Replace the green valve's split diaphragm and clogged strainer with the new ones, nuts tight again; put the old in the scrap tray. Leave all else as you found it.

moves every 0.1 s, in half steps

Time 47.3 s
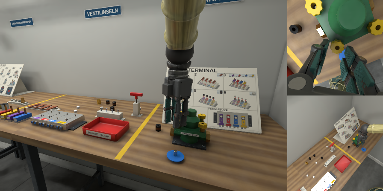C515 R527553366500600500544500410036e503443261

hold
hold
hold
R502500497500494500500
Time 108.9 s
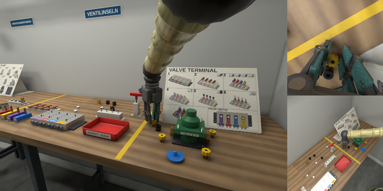C515 R508571408501600500590500544027e518478293

hold
R500498500500500500500
R500486500
R500468500
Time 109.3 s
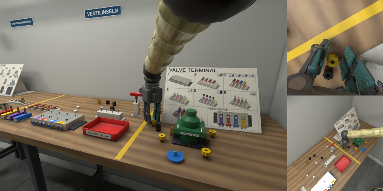C515 R508570408500600500590500544036e518478293

R507444490500504500500
R520418480500512500503
R539408462500526500506e514454451
R559416444499538502500e524448438
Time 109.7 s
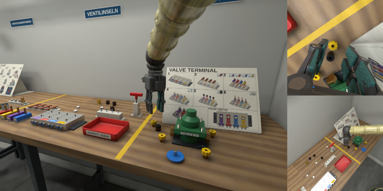C515 R513554404500600501594499534042e519470286

R573428432499544502503e523444430
R575434426500548500500e520446427
R575440424498550499504e517450428
R578446423497552500500
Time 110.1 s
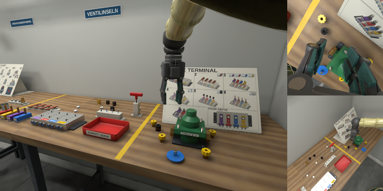C515 R529540388500600501600500500049e523458270

R574466431497548500500
R560496443498538499503
R542526461498526499500
R521550478498514499500
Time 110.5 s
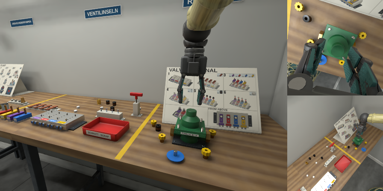C515 R542538375500600500596500471052e526452259

R510554490500508500500
R502544497
R500524500
R499510502
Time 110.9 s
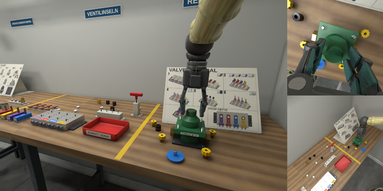C515 R544547374500600501594500467052e527453260

R496502502
R497498500
hold
hold
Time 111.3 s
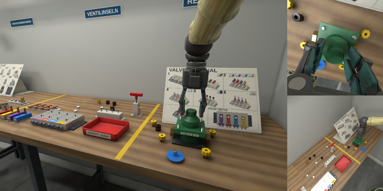C515 R544547374500600500594500467052e527454260

R500500500500500500476
hold
hold
hold
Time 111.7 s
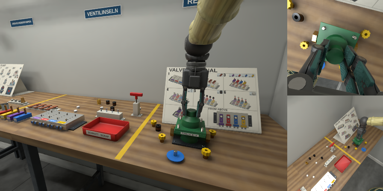C515 R544547374500600500594500467034e527454261

R500496500
R500480500
R500456500497498500490e500496493
R500426500e495490486
R503406500500500500500e489484484
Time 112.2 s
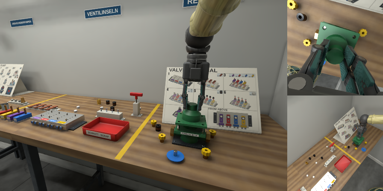C515 R544539375500600499595500468034e526452259

R508400499e489484484
R521408496e497490488
R545444494e512502491
R566482489e526512495
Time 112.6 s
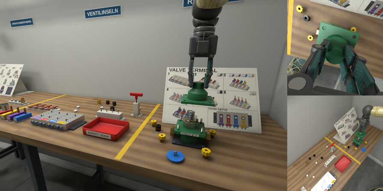C515 R549520373500600500595500468034e526451256

R585520486e541522496
R595544484e550528497
R602556481e554532498
R602560481e554536498
